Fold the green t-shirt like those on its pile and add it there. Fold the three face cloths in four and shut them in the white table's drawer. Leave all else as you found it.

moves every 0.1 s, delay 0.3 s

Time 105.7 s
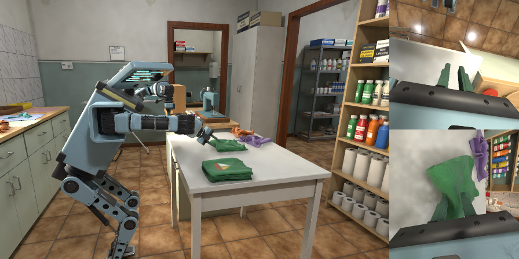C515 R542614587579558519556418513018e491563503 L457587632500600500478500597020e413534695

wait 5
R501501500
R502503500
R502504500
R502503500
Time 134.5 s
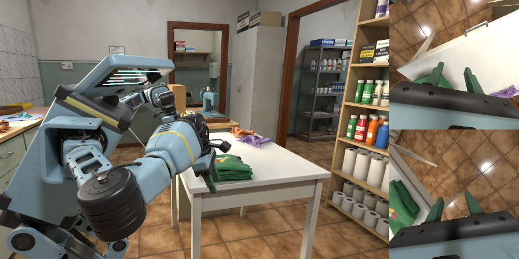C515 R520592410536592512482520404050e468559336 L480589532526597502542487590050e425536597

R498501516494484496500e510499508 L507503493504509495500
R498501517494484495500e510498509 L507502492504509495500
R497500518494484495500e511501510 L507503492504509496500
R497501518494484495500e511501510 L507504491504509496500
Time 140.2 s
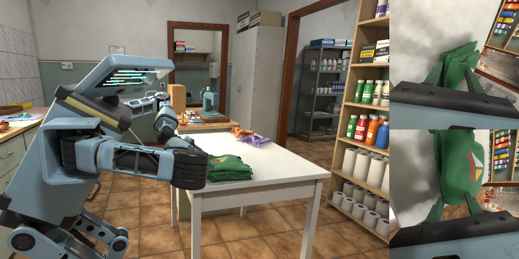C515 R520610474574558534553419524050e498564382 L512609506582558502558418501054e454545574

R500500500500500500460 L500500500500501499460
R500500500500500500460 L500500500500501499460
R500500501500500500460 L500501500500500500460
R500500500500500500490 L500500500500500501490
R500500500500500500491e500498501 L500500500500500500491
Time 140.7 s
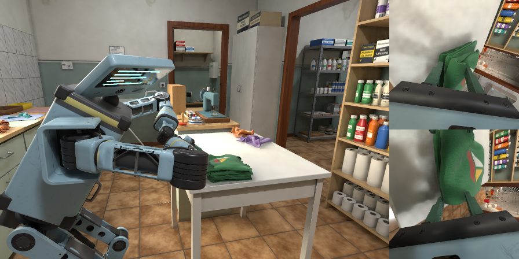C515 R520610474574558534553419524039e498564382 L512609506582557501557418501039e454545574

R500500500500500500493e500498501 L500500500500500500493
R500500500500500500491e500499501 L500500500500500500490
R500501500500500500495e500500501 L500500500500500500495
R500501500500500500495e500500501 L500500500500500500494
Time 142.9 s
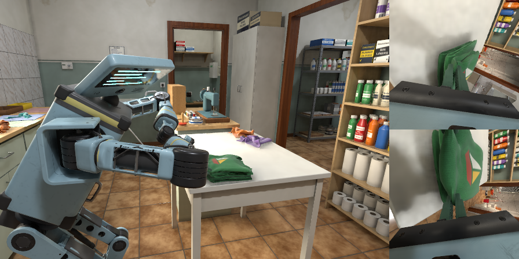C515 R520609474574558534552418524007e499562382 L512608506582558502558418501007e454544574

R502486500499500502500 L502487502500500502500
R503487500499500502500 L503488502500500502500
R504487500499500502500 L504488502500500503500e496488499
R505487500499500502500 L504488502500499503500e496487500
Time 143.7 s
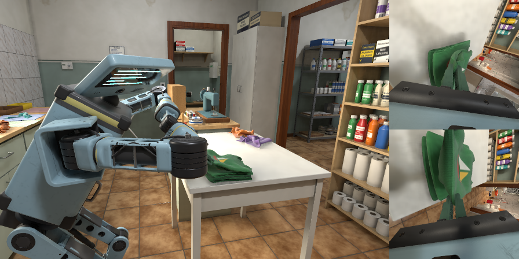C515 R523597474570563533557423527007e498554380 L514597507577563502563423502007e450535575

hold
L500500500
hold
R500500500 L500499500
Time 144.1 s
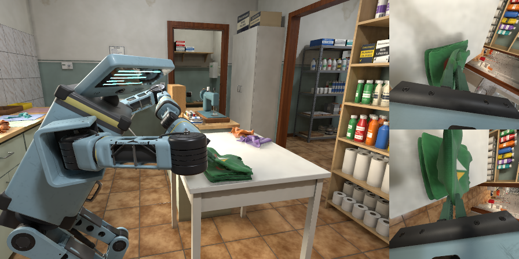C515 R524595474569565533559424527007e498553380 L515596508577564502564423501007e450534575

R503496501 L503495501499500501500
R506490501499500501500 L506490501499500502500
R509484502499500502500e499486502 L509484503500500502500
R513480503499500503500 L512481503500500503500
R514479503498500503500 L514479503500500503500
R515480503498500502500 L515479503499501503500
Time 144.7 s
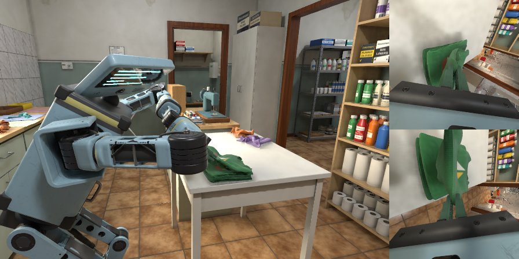C515 R526592474568566532560425528007e498550380 L517593508575566502566425502007e449531576

R515481504499500502500 L515480504499501504500
R516481504499500503500 L515481505500500504500e498489495
R517481504499500503500 L516481504500500503500e499489493
R517481503499500502500 L517481504500500502500
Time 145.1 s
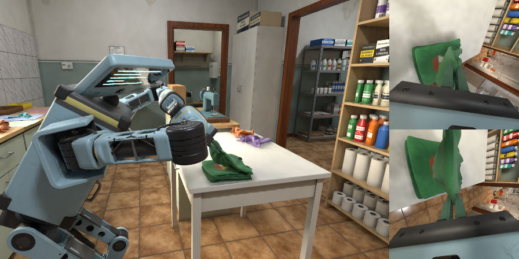C515 R532583475565569531563428530007e497544382 L524584510572569501569428502007e447527575

R517481504498500502500 L517481504500500502500
R518481505499500502500 L518481504500500502500
R519482504499501502500 L518482505500500503500
R519483504499500502500e500490513 L519483504500500503500
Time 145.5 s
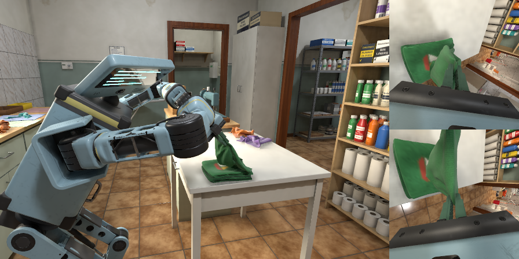C515 R540575477562572530565431531007e497541385 L531575511569573501572431502007e447524572

R520484505499500502500e500491513 L519484504500500502500
R520485505499500502500e500493513 L519485505500500502500
R521487505499500502500 L520486505500500502500
R521488505 L521488506
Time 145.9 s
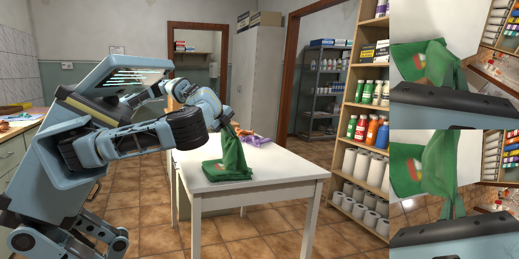C515 R548567479560575528568434532007e497537391 L539568513566575501575434502007e450523568

R522488505500500501500 L522489505500500501500
R523488505 L522489505
R523490506499500501500 L523489505500500501500
R523490506 L524489506
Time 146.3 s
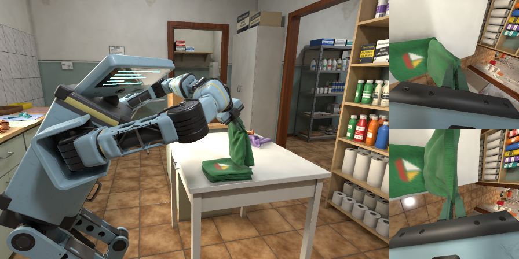C515 R557561481558577527570436533007e498535398 L549562516564577501577436501007e453523562

R524491506 L524491506500499501500
R524492506500501500500 L524492506
R520494505 L520494504500500500500
R514495504500500500500 L514496503
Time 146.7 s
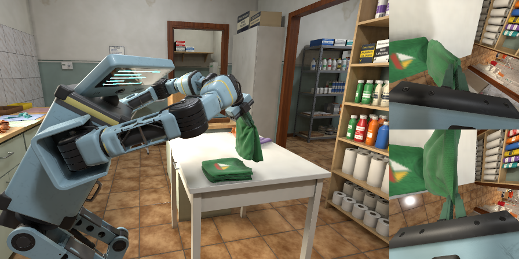C515 R568557484556578527571438534007e498535408 L559557518562578501578438502007e459526554

R507498502 L507498502500500500500
hold
hold
hold
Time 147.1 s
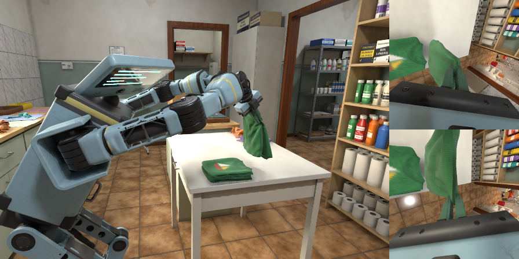C515 R576554486556579526571438534007e497535416 L567555520561579501579439502007e462528546

hold
hold
hold
hold
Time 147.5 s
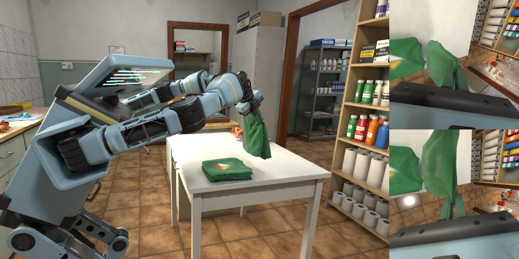C515 R576555486556579526571438534007e497535416 L567555520561579501579439502007e462528546

hold
hold
hold
hold
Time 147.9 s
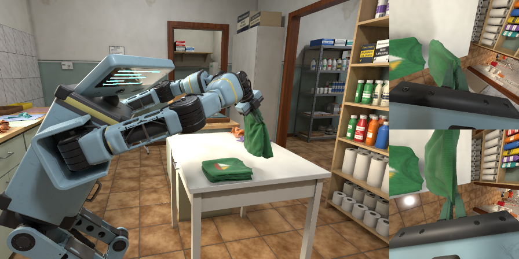C515 R576555486556579526571438534007e497535415 L567555520561579501579439502007e462528546

hold
hold
hold
hold
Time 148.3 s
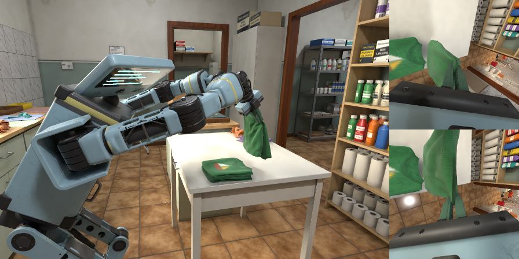C515 R576555486556579526571438534007e497535415 L567555520561579501579439502007e462528546

hold
hold
hold
hold
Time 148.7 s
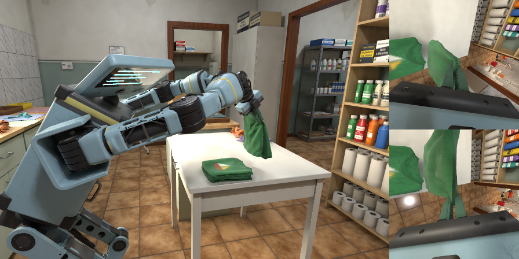C515 R576555486556579526571438534007e497535415 L567555520561579501579439502007e462528546

hold
hold
R503503501 L503503502
R507507503500500499500 L506507503500500499500
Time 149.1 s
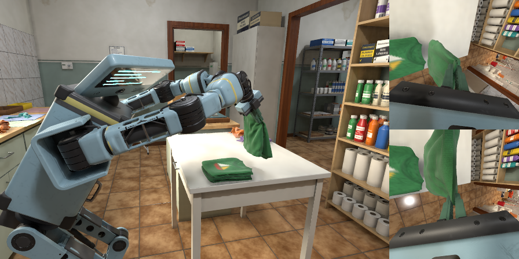C515 R576555486556579526571438534007e497535415 L567555520561579501579439502007e462528546

R510512504501500498500 L510513504500500497500
R512516505502500497500 L512516505500500496500
R513517504502501497500 L512517505500500496500
R511518504501501497500e501509502 L511518504501500497500
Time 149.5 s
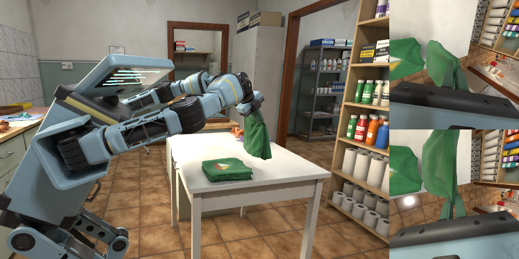C515 R578557486557578527570437533007e497537417 L569557520562578501578437502007e463530546

R510518503501500496500e502509498 L510518504501500496500
R509519502502500496500e503511495 L510519503500500495500
R509520502503500496500e504512495 L509520503500500495500
R508521502503500496500e503512493 L508520502500500495500
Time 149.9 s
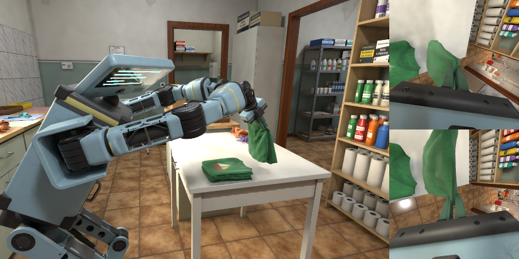C515 R583564488561574528567433532007e498541418 L574565522567574501574433501007e465535547

R505520501502500496500 L506520501500500495500
R502518500502500496500 L502519500500500496500
R495519499501500497500 L496518499500499497500e495500511
R489519497501500498500 L490518498500499497500
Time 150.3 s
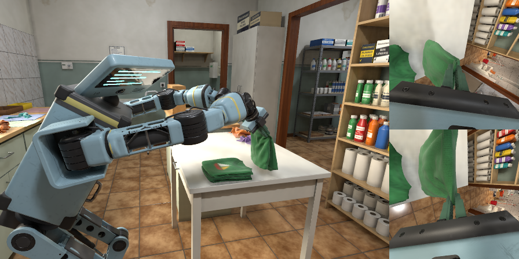C515 R587574489565569530563428529007e500546415 L578574523572569502569428501007e465540550

R485516496 L486515496
R484514495501500499500 L483515496500500499500
R483511495 L482512496
R481510495500500499500 L481510496500501499500
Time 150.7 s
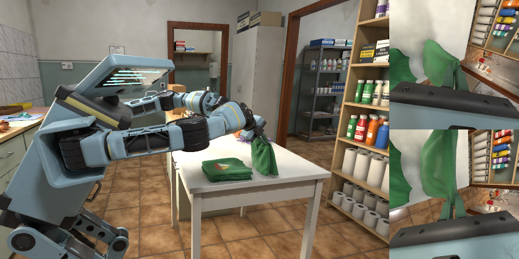C515 R584582488568566532560425528007e501550408 L575582523576565502565424501007e463540556

R480508495500500499500 L481507496
R480507495 L480507496500500499500
R480506495501500499500 L480506495
R480506495 L480505495500500499500
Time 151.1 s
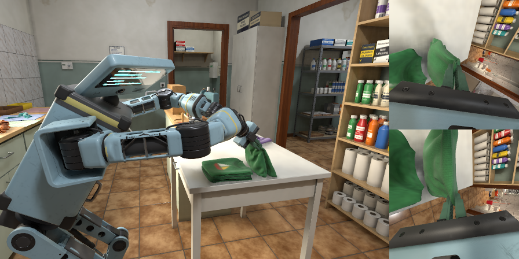C515 R576586486569564532558423527007e501551400 L567587521577564501564423501007e460538562

R480506495 L480505495
R480506495500500499500e499499488 L480507495500500499500e495498508
R480507495e498500489 L480507496e494498508
R480507495501500499500e499502489 L480508496500500499500e496500507
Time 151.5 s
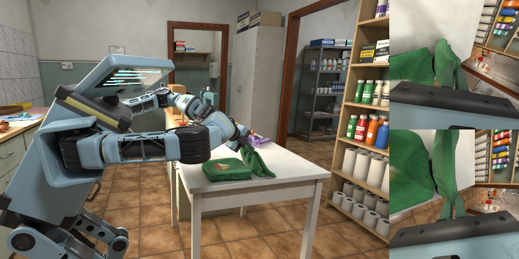C515 R567589484570563533557422527007e501552394 L558590519578563502563422501007e457537567

R480509496501500499500 L481509496500500498500e496503508
R481509495501500499500 L481509495e496502507
R482510496501500499500 L481510495500500499500
R482510495 L482510496500500498500
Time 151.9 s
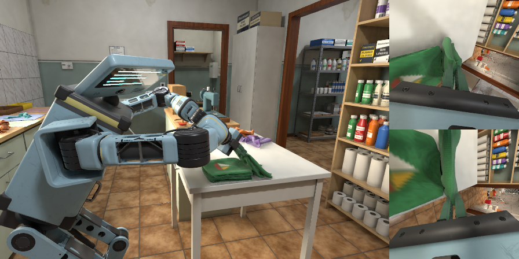C515 R558592482571562533556421526007e500553389 L549593517579561502561421501007e454537571

R482510496500500499500 L482511496
R482511496500500498500 L483511496500500499500
R482512495501500498500 L483512496500499499500
R482512495 L483512496500499498500
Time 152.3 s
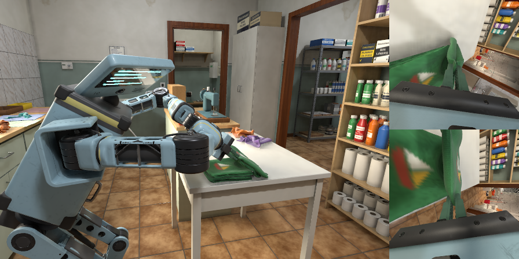C515 R549596480572560534555420525007e500556386 L540597515580559501559420501007e453539574

R482511496501500499500 L482511496500500498500
R482510496 L482511496e499505503
R482510495500500499500e499504496 L482510496500500499500e500504501
R481509495e499504497 L481509495e499505502
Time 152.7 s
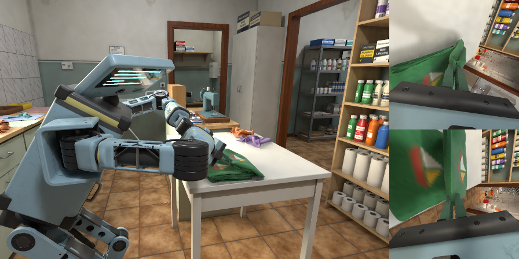C515 R542602478574558534553419524007e499560383 L533602513582558502558418501007e453543576

R480508495501500499500e499505497 L480509496500500499500e500505502
R480507496 L481507496
R484504496 L484504496
R489503497 L489503497
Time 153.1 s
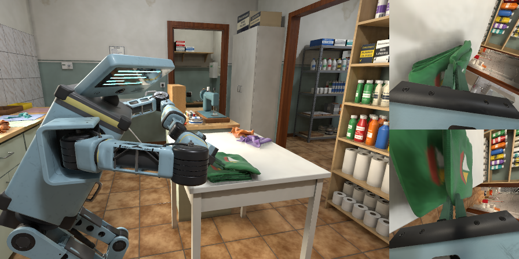C515 R533606476575557535552418524007e499562381 L524606511582557502557418501007e452545577

R494501498 L494502499
L498500500
R500500500
hold
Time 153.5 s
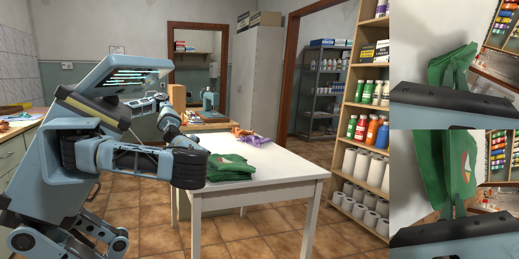C515 R527608475575556535551417523007e498564381 L518608509583556502556417501007e452546577

hold
R500500501500499500500 L499500500500499500500
L498500500
R500500502500498500500 L497500500500498499500
R499499503500497499500 L496500500500497499500
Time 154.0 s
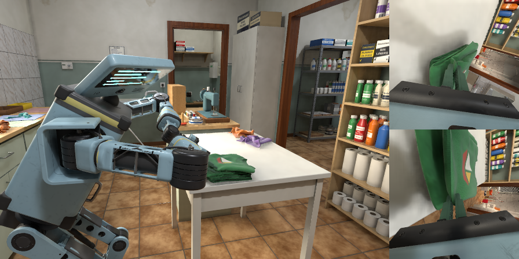C515 R527608475575556536551417524007e498564381 L517608509583556502556417502007e452546577

R499499502500496499500 L495500500500497500500
R499500501500497500500 L495500500500497500500
R498500500500497500500 L495501500500497500500
R497500500500497500500 L496501499500497500500
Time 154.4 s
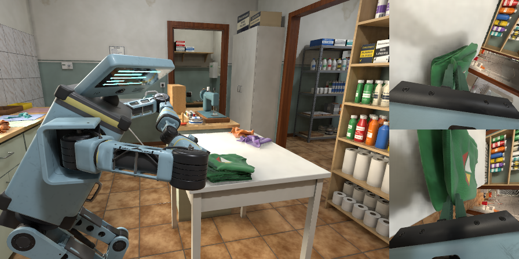C515 R526607476574556538549417526007e498563380 L516608509583556505556417504007e453547576

R497501500 L497501499
R498501500500499500500 L497501499500499500500
hold
hold
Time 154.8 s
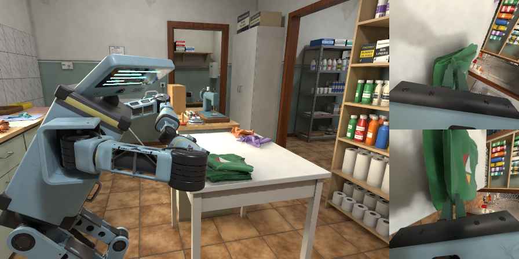C515 R526608476572556541549417528007e498563379 L514608509583556508555417506007e454547575

hold
R500500500500500500517 L500500500500500500517
hold
R499499500 L500499500
R499502500
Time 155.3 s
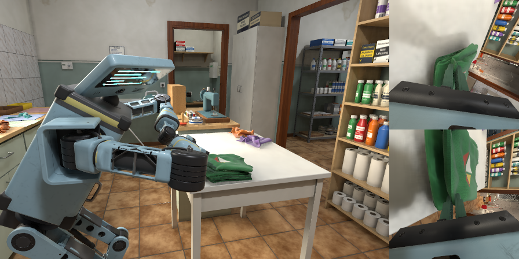C515 R525608476572556541549417528008e498563379 L514609509582556509556417506007e454547574

hold
R500500500
hold
R499499500501499500500 L499499500
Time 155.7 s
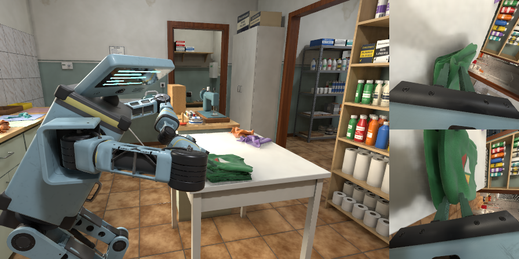C515 R525608476572556541548417528024e498563379 L514608509582556509556417506024e454547574

hold
R500499500 L500499500
hold
R500499500 L500499500
hold
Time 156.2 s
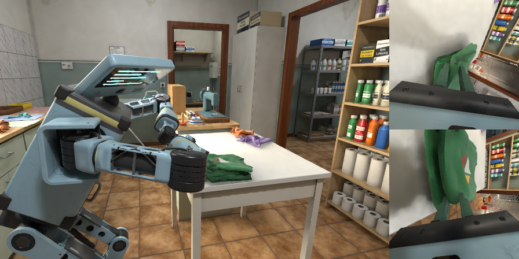C515 R525607476571556542548417528024e497563378 L513608509582556509556417506024e454547575

hold
hold
R496500498499500501500 L496500500500499501500
R491499497498500502500 L491499499500499502500
R486496495498501503500e500497500 L486496497500500504500e498492500
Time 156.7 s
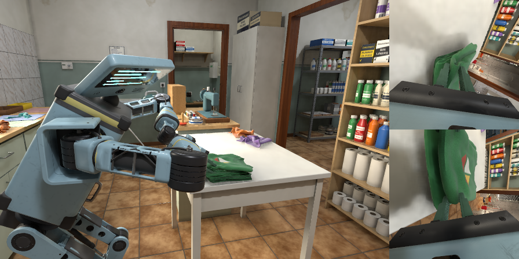C515 R525607476572556542548417528024e497563378 L513608509582556509556417506024e454547575

R483494494497501505500e501489501 L483494497500501506500e498488502
R482493493496502507500 L482492498499501507500e494488504
R482491493495502507500 L483492498499502508500e493486504
R485490494495502508500 L487490499499502509500e492486505
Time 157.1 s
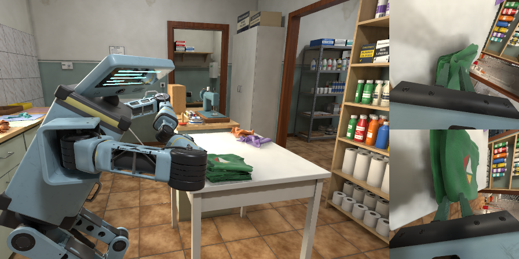C515 R520606474570560540552420530024e498561378 L509607508580560509559420506024e454544575

R490489494495502509500 L491488500499502510500
R495488496495502510500 L494489502499502511500
R499488496494502510500 L497488503500502512500
R501487496494501510500 L499487504500501512500
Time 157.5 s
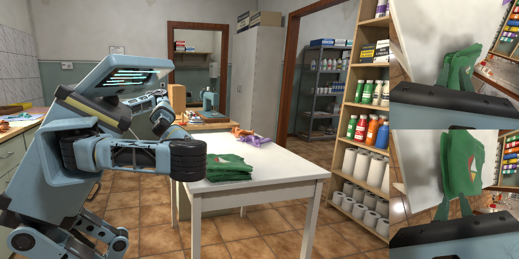C515 R513602472563570534561428533024e498554379 L502602508572569506569428506024e450538577

R501486497495501511500 L500486506499501512500
R502485497495502511500 L500485507499502512500
R504484498494502510500 L502484509500502512500
R506483498494501510500 L504483510500501512500
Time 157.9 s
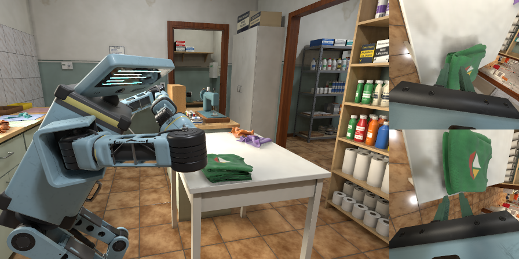C515 R512596470552581526572442537024e497548380 L501597509558581504581441504024e446533579

R508483498495501510500 L506483511499501512500
R508486499496501509500 L507486509499501510500
R507490499497501506500 L506489507499501507500
R504494500498501503500 L503494504
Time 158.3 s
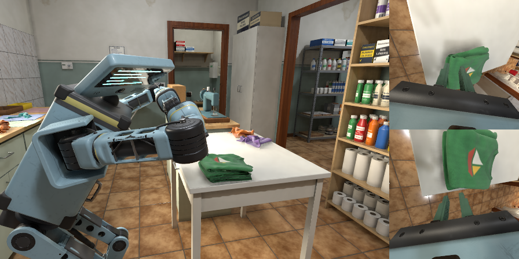C515 R514589469538591518582458540024e497543382 L502589513543590502590457503024e443530581

hold
hold
hold
B500501500
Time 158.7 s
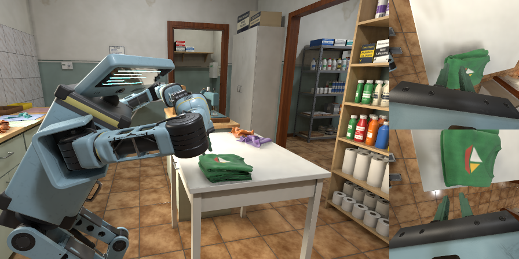C515 R517585469531594514585466540024e497542384 L504586516535594501594465502024e443530581

B502503500
B503506500
B505509500
B507512500
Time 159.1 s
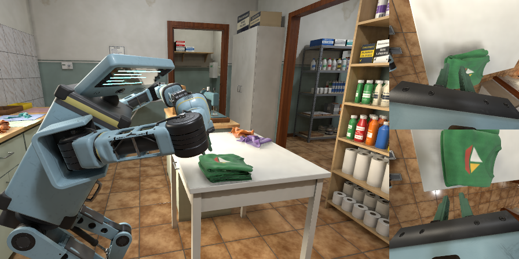C515 R517585469531594514585466540024e497542385 L504586516535594501594465502024e443530581

B508515500
B510518500
B511520500
B512523501
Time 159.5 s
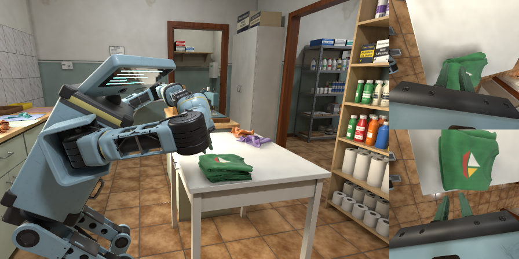C515 R518585475531594514585466540024e499542391 L506586522535594501594465502024e445530587

B514526501
B515528500
B516529500
B517531500
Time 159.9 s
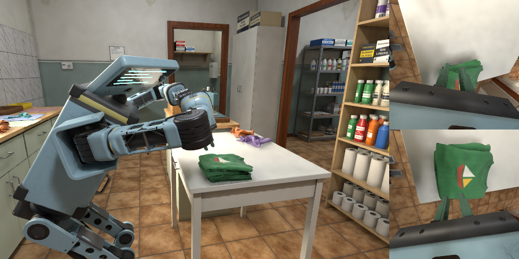C515 R521585486531594514585466540024e502542402 L509586533535594501594465502024e447530598

B518533500
B519535500
B520536501
B520537501
